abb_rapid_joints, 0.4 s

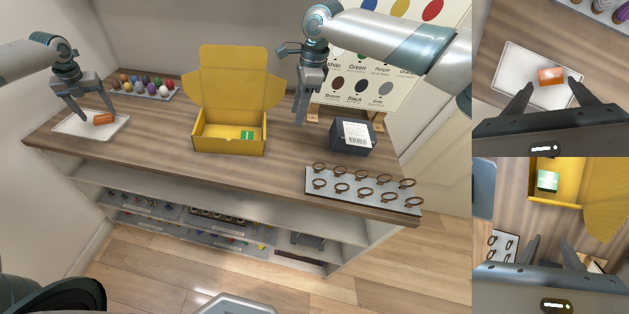R joints 97 15 -92 74 96 -92 -39, 698 -48 125, 0 1 -100, 99 14 0, 53. L joints 93 68 -98 70 87 -78 34, 642 670 48, 15 9 -98, 52 -85 0, 92. Torso joints 585. Base. Head 13 48. Camera 132 20 528, 65 15 -75, 22 -97 0
T_ROB_R: MoveAbsJ [97.1,15.3,-91.7,73.7,96.4,-91.5,-39.4], vmax, fine, tool0;
T_ROB_R: g_MoveTo 53.3;
T_ROB_L: MoveAbsJ [93.5,67.7,-97.8,69.9,87.1,-77.6,34.2], vmax, fine, tool0;
T_ROB_L: g_MoveTo 91.9;
Set_torso [584.9];
Set_base [0.0,0.0,0.0];
Set_head [13.0,48.1];

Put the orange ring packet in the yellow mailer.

T_ROB_R: MoveAbsJ [96.9,15.3,-91.8,73.8,96.3,-91.3,-39.3], vmax, fine, tool0;
T_ROB_L: MoveAbsJ [91.4,67.3,-99.5,70.1,87.1,-73.8,37.1], vmax, fine, tool0;
T_ROB_L: g_MoveTo 86.0;
Set_torso [587.3];
Set_base [0.1,0.1,0.0];
